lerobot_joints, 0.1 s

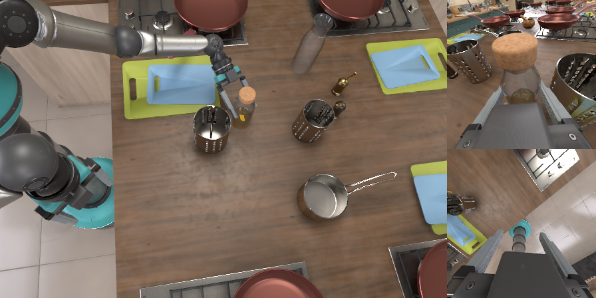R joints 114 16 -91 83 -67 98 -111, 401 8 418, 0 0 -100, 0 -100 0, 80. L joints 17 41 29 41 88 -65 -90, 456 513 98, 83 -30 -48, -34 -94 0, 68. Torso joints 438. Camera 640 41 1014, -16 32 -93, 80 59 7
{"right_j1.pos": 114.2, "right_j2.pos": 15.6, "right_j3.pos": -90.9, "right_j4.pos": 83.5, "right_j5.pos": -67.3, "right_j6.pos": 98.1, "right_j7.pos": -110.7, "right_grip.pos": 100, "left_j1.pos": 16.6, "left_j2.pos": 40.8, "left_j3.pos": 28.6, "left_j4.pos": 40.8, "left_j5.pos": 88.2, "left_j6.pos": -65.5, "left_j7.pos": -89.6, "left_grip.pos": 85, "t1.pos": 437.5}

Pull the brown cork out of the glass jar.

{"right_j1.pos": 114.3, "right_j2.pos": 15.6, "right_j3.pos": -90.8, "right_j4.pos": 83.6, "right_j5.pos": -67.3, "right_j6.pos": 98.1, "right_j7.pos": -110.6, "right_grip.pos": 100, "left_j1.pos": 16.2, "left_j2.pos": 40.8, "left_j3.pos": 28.8, "left_j4.pos": 41.2, "left_j5.pos": 88.3, "left_j6.pos": -65.5, "left_j7.pos": -89.5, "left_grip.pos": 72, "t1.pos": 437.5}
